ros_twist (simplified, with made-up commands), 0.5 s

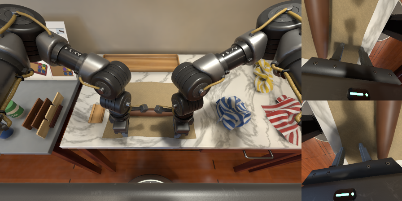R 364 -109 842, -1 0 -100, 100 -1 -1, 43. L 369 106 841, -1 0 -100, -100 1 1, 46. Base. Head 0 54. Camera 123 0 1393, 58 0 -81, 0 -100 0

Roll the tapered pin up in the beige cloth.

right_twist: {linear: {x: 0.000, y: 0.000, z: -0.016}, angular: {x: 0.00, y: 0.00, z: 0.00}}
right_gripper: {position: 0.043}
left_twist: {linear: {x: -0.002, y: 0.000, z: -0.018}, angular: {x: 0.00, y: 0.00, z: 0.00}}
left_gripper: {position: 0.046}
cmd_vel: {linear: {x: 0.000, y: 0.000}, angular: {z: 0.000}}
head: {pan: 0.00, tilt: 0.00}
